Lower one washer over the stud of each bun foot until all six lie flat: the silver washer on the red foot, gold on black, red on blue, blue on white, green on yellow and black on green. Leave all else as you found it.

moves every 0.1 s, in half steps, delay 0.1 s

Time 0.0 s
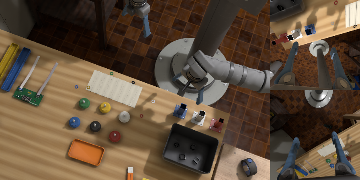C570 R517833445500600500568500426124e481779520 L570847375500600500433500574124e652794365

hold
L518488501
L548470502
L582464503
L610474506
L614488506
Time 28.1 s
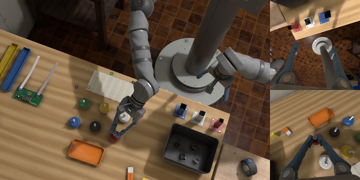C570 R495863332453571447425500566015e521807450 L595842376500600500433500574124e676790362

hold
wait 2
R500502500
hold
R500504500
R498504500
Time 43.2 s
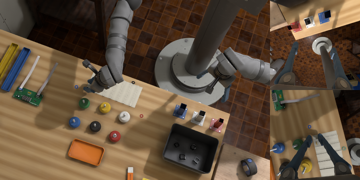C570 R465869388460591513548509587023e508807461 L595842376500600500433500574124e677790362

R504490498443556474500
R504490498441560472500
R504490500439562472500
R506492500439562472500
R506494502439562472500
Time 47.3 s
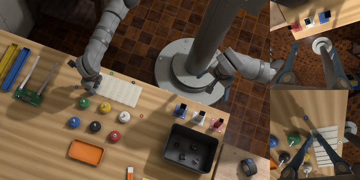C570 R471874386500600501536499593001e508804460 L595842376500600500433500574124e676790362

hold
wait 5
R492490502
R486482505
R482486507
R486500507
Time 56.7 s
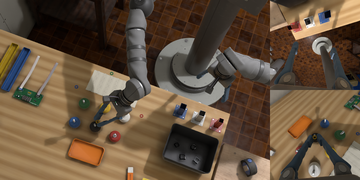C570 R476862343438571467452499588015e523803447 L595842376500600500433500574124e676790362

hold
hold
hold
hold
R500504498
R502506498
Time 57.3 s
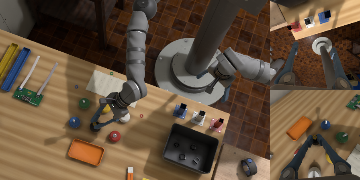C570 R474863343438571466452500588015e524804447 L595842376500600500433500574124e676790362

R502506498
R500506500
hold
hold
hold
hold
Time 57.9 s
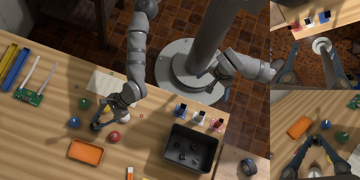C570 R474864342438571466452500588015e525804446 L595842376500600500433500574124e676790362

R500504498
hold
hold
hold
hold
hold
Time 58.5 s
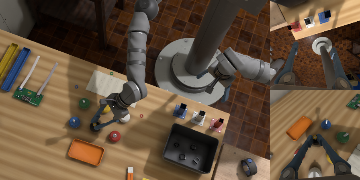C570 R474864342438571466452500588015e526804446 L595842376500600500433500574124e676790362

R502502502
hold
R500502504
hold
R498502502
R498502498
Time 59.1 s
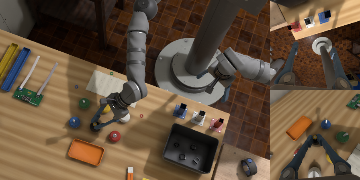C570 R474864343438571466452500588015e525804446 L595842376500600500433500574124e677790362

hold
hold
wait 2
R500500500
R500502500
hold
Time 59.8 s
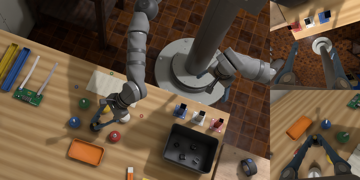C570 R474864342438571466452500588015e525804446 L595842376500600500433500574124e676790362

R500504500
R500504500
R500506500
hold
hold
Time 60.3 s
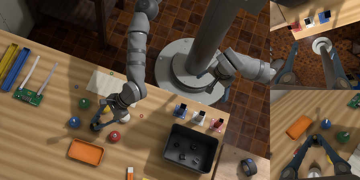C570 R474865342438571466452500588015e526804446 L595842376500600500433500574124e676790362

hold
R500500502
hold
hold
hold
R502500500500500500510
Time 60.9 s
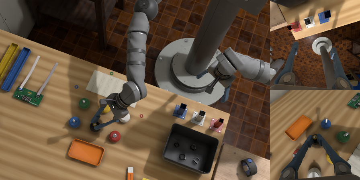C570 R474865342438571466452500588015e525804446 L595842376500600500433500574124e676790362

hold
hold
hold
hold
hold
hold
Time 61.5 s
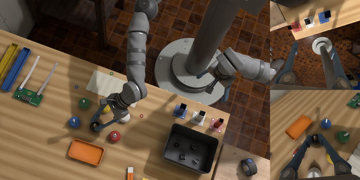C570 R474865342438571466452500588025e525805446 L595842376500600500433500574124e676790362

hold
R500496498
R500488498
R506468500
R520442503500502498500
R546436510502510494500e480468505
R581450517503520486500
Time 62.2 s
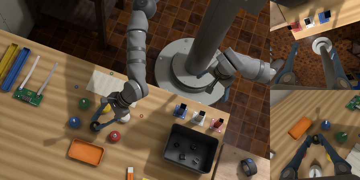C570 R477858343438571467453500588025e522802447 L595842376500600500433500574124e677790362

R607474522505528482487
R627492525507534476500
R635498529507538476500
R641500531507540474500
R641502531507540476500
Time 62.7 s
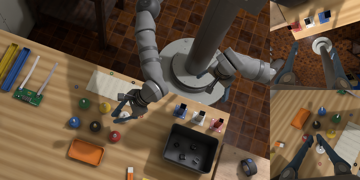C570 R501855348444581482474503596012e529800443 L595842376500600500433500574124e676790362

R641504531507540474500
R635518529507540474500
R623540528507540474500
R595560523507536476500
R561572514507530480500
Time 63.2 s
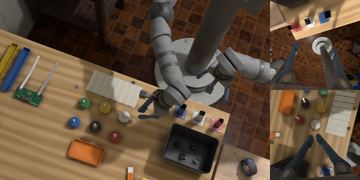C570 R526860353456590498501502600012e543801437 L595842376500600500433500574124e676790362

R528564509505522486500
R512542506
R504520502
R500506500500502498500
hold
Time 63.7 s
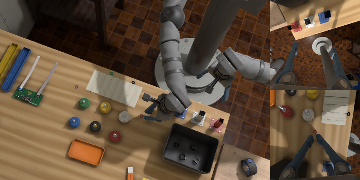C570 R530868354462593505511499599012e551801434 L595842376500600500433500574124e676790362

hold
hold
hold
R482506501
R464514501
R450518504
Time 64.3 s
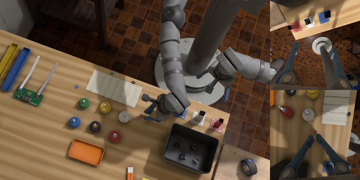C570 R528869354463593505511499599012e551801434 L595842376500600500433500574124e676790362

R450520504
R464520503
R480522501
R494522500
R500522500
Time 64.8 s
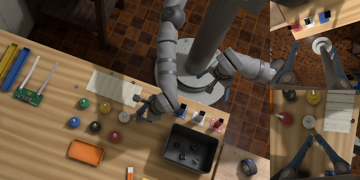C570 R521873355463593505511499599012e552801434 L595842376500600500433500574124e677790362

R500516500
hold
hold
R500510504
hold
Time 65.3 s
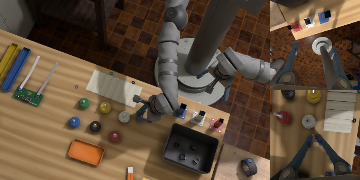C570 R521874355463593505511499599012e553801434 L595842376500600500433500574124e676790362

R500510506
R500510508
R500510508
hold
R498510504500500500488
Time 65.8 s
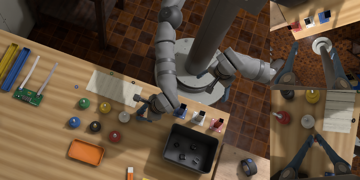C570 R521874356463593504511500599012e548804436 L595842376500600500433500574124e677790362

hold
hold
hold
hold
hold
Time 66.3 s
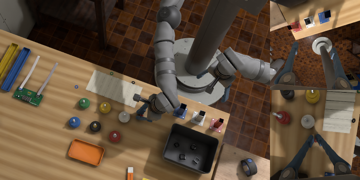C570 R521873356462593504510500599003e548804436 L595842376500600500433500574124e676790362

hold
R500512502
R500510502
R500508502
hold
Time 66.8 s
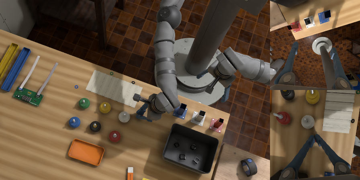C570 R521873356462593504510499599002e548804436 L595842376500600500433500574124e676790362

hold
hold
R494492508500506500500
R487476519500512500500e462494511
R467472541500524500500
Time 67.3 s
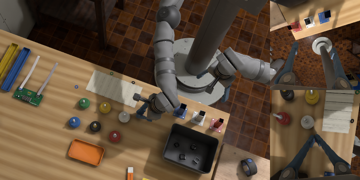C570 R521872357463593505513500599001e545804437 L595842376500600500433500574124e677790362

R450476564500532500500
R447490572500534500500
R450498566502530500500
R464506549502524500500
R477510531502516500500
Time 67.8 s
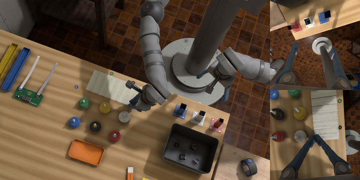C570 R512870369464593512532500595001e530807444 L595842376500600500433500574124e677790362

R487512517
hold
R498504502500502500500
R500502502500502500510
R500502500500500500504
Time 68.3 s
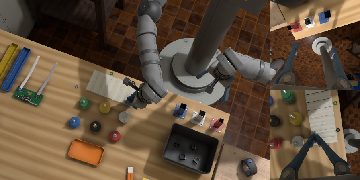C570 R510871371465593514536500593001e529808445 L595842376500600500433500574124e676790362

R500500500500500500517
R500496500
R500492500498502498500
R500488500490510496500
R500486498480522491500
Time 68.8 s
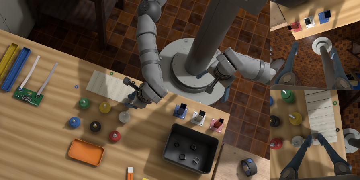C570 R510870371466593513537501593023e528808446 L595842376500600500433500574124e676790362

R502488498467540485500
R504488496455554480500
R504488496447562476500
R504488498443568474500
R504490500441570472500
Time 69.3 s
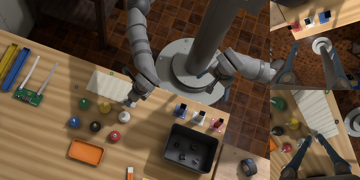C570 R511868370479598493568520571023e515812457 L595842376500600500433500574124e677790362

R506492500441570472500
R506494502441570472500
R506496502441570472500
R506500502439570472500
R504500502439570472500
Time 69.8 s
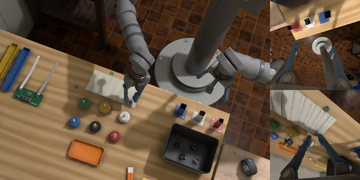C570 R512867370485591461595523519023e505823476 L595842376500600500433500574124e677790362

R504502504441568474500
R504500504443566474500
R502500504449558478500
R502500504457548482500
R500500502472532489500
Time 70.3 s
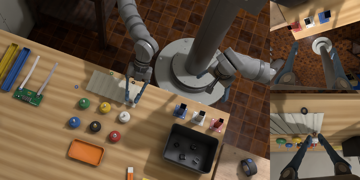C570 R513867371477575438596505471023e506837490 L595842376500600500433500574124e677790362

hold
R502500500494506498500
hold
hold
hold
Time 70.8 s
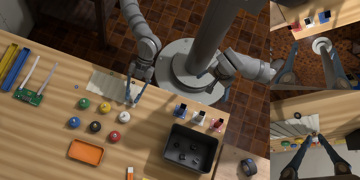C570 R513867371474571434593500464023e507839492 L595842376500600500433500574124e677790362

hold
R494514490
R489526482
R489530482
R492526488
R496516494
hold
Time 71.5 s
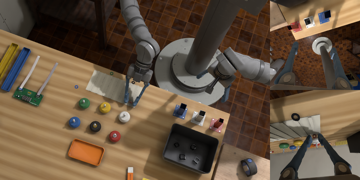C570 R511872368474571435593500464023e509840491 L595842376500600500433500574124e676790362

hold
hold
R500500500500500500488
hold
hold
hold
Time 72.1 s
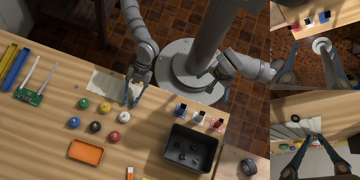C570 R511872368474571434593500464016e509840491 L595842376500600500433500574124e676790362

hold
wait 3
R500494500
R500484500500498502500
R500468500506488512500
R500452500515476525500
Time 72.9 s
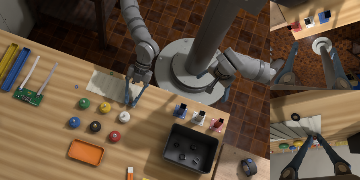C570 R511870368474571434594502465015e508839491 L595842376500600500433500574124e676790362

R496434498526458545500e467438467
R488422496534442563500
R466428491541430575500
R443442486545424580500
R421466479547422582500
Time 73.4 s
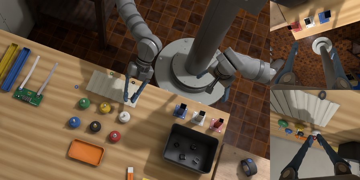C570 R507857367468573440589545508015e501825484 L595842376500600500433500574124e676790362

R409482475547422584500
R403492474549420582500
R403496474551420580500
R403498474557420576500
R403500474561420574500
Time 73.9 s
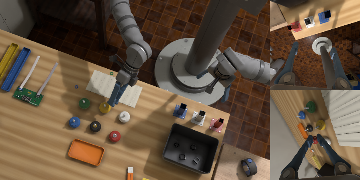C570 R489855362458573446533568565015e497812479 L595842376500600500433500574124e676789362

R403498474565420572500
R403498476567418572500
R405500475567420570500
R407502475563422568500
R423510479556432560500
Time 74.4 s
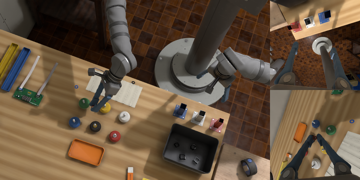C570 R469855357450573454463529588015e500802470 L595842376500600500433500574124e676789362

R439516484546444550500
R464516491529464533500
R482510495515480517500
R494504498506492508500
R500502500
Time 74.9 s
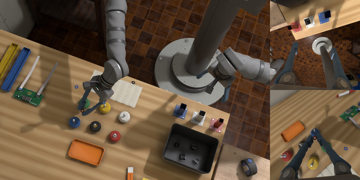C570 R461857355445571456438500578015e502801466 L595842376500600500433500574124e676790362

hold
hold
hold
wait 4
R475508479
R450518460
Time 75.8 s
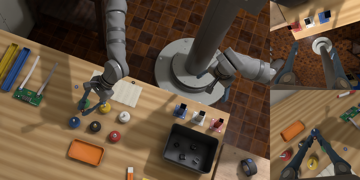C570 R460858354445571456437499578015e503801465 L595842376500600500433500574124e677790362

R442528452
R448530460
R467526475
R484518489
R494510494
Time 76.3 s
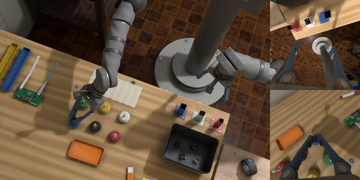C570 R452863347445571456437499578015e515802453 L595842376500600500433500574124e676789362

hold
hold
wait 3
R500502500
R500504500
hold
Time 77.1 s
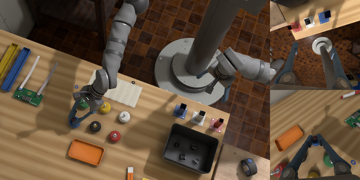C570 R451864347445571456437499578015e516802452 L595842376500600500433500574124e676790362

R500504500
R502502500
hold
R500500502
hold
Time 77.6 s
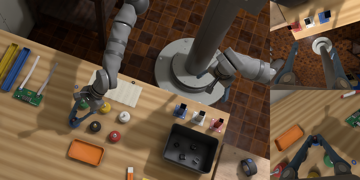C570 R452864347445571456437499578015e516803452 L595842376500600500433500574124e677790362

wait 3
R500502500
hold
R500504498
hold
R500506500
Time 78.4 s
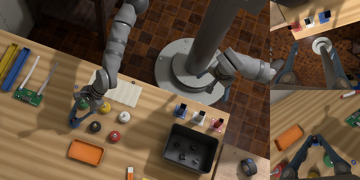C570 R451864347445571456437499578015e516803452 L595842376500600500433500574124e677790362

R500508500
hold
R500504500
hold
hold
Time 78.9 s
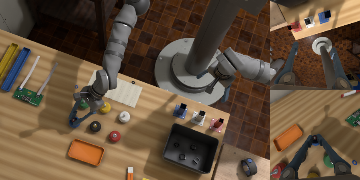C570 R451865347445571456437499578015e517803452 L595842376500600500433500574124e676790362

R500500500500500500510
hold
hold
hold
hold
hold
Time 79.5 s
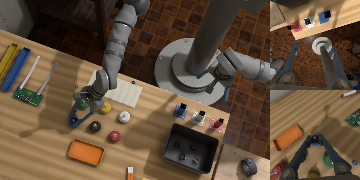C570 R451865347445571456437499578025e517803452 L595842376500600500433500574124e676790362

R500498500
R500492500
R500480502
R500456512500502498500
R501436526500506496500e444466542
R506440548502518490500
R509462574505530484487
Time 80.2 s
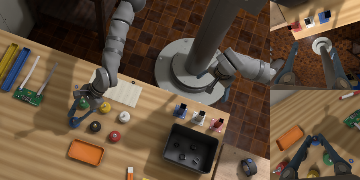C570 R451858349445571457439500579025e509799458 L595842376500600500433500574124e677790362

R514484602507544478500
R517494623509556472500
R519500635511562468500
R519506639513566466500
R519528627513566466500e481496525
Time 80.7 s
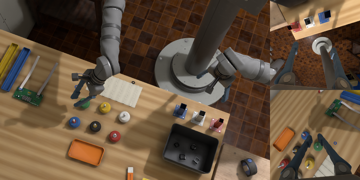C570 R454855370447582478468505595012e499797469 L595842376500600500433500574124e677790362

R516554605513564468500e496504506
R513570570513554472500
R507572540511544476500
R507552518507528484500
R504528508504516492500
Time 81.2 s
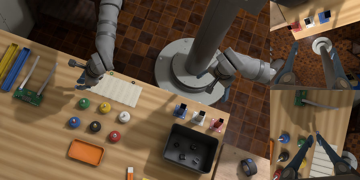C570 R457866387461592502506501600012e502799466 L595842376500600500433500574124e676790362

R502512504
hold
hold
hold
hold
R468512501
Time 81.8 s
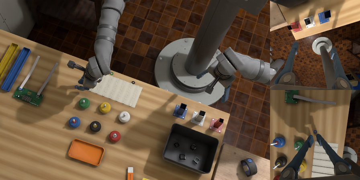C570 R457868388463593505511500599012e503800465 L595842376500600500433500574124e676790362

R440524504
R440532506
R462530503
R486526501 L500500500
R494522500
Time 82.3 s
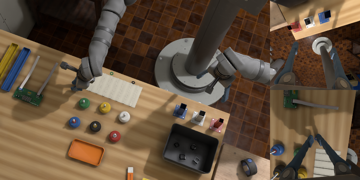C570 R449872388463593505511499599012e507801461 L595842376500600500433500574124e676790362

R498516500
hold
R500510502
R500508504
R500508506
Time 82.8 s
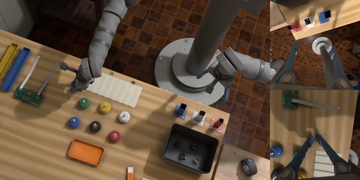C570 R449874388463593505511499599011e507802461 L595842376500600500433500574124e676790362

R500508506
R500508508
hold
R498508506
hold
